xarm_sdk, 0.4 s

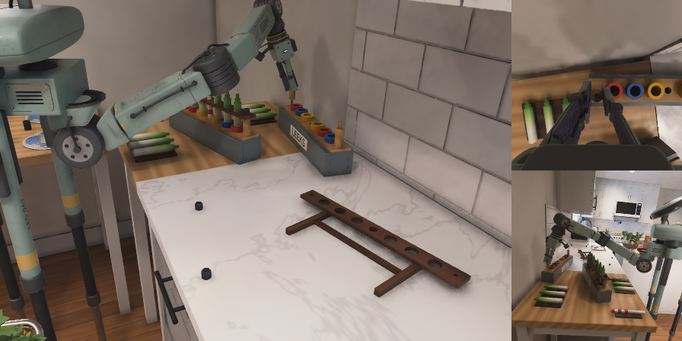R 773 385 148, 33 4 -94, 23 -97 4, 18. Base. Camera 606 -991 512, 3 90 -44, 100 -3 1
arm.set_servo_cartesian([773.0, 384.9, 147.6, 177.7, -19.5, 13.9])
arm.set_gripper_position(130)
base.move(0.0, 0.0, 0.0)

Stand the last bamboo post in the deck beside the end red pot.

arm.set_servo_cartesian([772.8, 385.3, 123.8, 177.8, -19.4, 14.0])
arm.set_gripper_position(89)
base.move(-0.2, 0.0, 0.0)
